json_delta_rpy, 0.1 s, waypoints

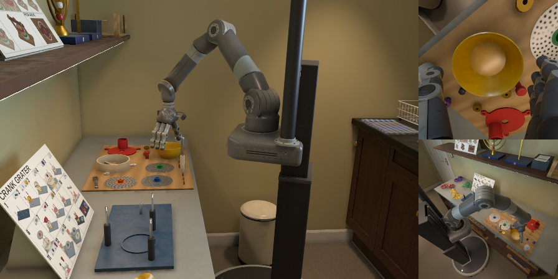R 557 -276 92, 0 0 -100, 26 97 0, 152, tips 0 -93 176, 30 91 178, 0 91 178, -30 91 178. Base. Camera -135 1534 672, 24 -93 -28, -96 -26 3

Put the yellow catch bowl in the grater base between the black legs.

{"arm": {"position": {"x": -0.6, "y": 1.0, "z": -21.6}, "rotation": {"roll": -0.2, "pitch": -0.2, "yaw": 0.0}, "thumb": {"thumb_x": 0.0, "thumb_y": 0.2, "thumb_z": 0.1}, "index": {"index_x": 0.0, "index_y": 0.1, "index_z": 0.4}, "middle": {"middle_x": 0.0, "middle_y": 0.2, "middle_z": -0.1}, "ring": {"ring_x": 0.0, "ring_y": -0.3, "ring_z": 0.1}}}
